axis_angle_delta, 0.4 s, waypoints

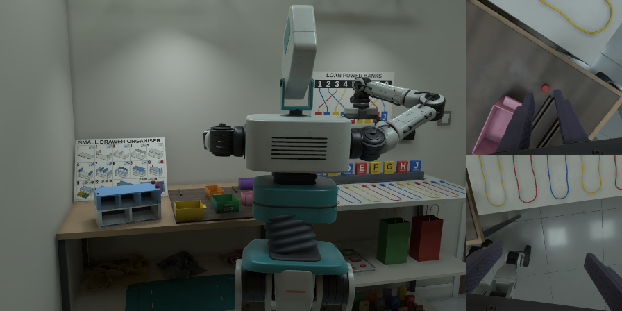R 420 -301 1138, 0 0 -100, 0 -100 0, 128. L 453 24 933, 0 1 -100, -56 -83 -1, 31. Base. Camera -1283 133 1416, 98 5 -19, 6 -100 1

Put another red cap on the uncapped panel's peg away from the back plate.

right position: 0.0 0.0 0.0
left position: 0.0 -0.2 -5.0; rotation: -0.92 -0.39 -0.06 0.7
base: 0.0 0.0 0.0
